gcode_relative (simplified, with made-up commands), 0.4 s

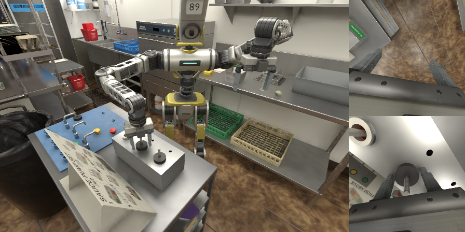R 502 -248 129, 0 0 -100, -29 96 0, 61. L 452 199 372, 0 0 -100, 0 100 0, 110. Base. Camera 1055 -130 646, -83 4 -55, 5 100 0

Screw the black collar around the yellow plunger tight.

T1 G91 G1 X-0.1 Y0.0 Z0.0 A0.0 B0.0 C-4.9 S45.4
